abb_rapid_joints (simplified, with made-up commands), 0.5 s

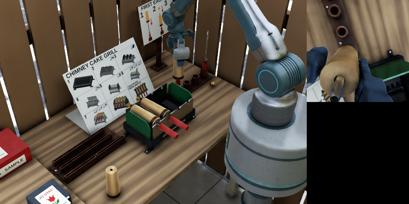R joints 31 45 99 -11 41 -56, 485 -307 217, -14 -6 -99, -55 83 2, 50. Torso joints 318. Base. Camera -3 1202 1325, 29 -70 -65, -92 -38 0
MoveAbsJ [30.7,45.3,98.9,-11.0,41.2,-55.6], v10, fine, tool0;
g_MoveTo 49.6;
Set_torso [318.2];
Set_base [0.0,0.0,0.0];

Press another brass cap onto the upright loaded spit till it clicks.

MoveAbsJ [30.6,43.4,99.4,-10.7,42.5,-55.9], v40, fine, tool0;
g_MoveTo 55.8;
Set_base [0.1,0.0,0.0];
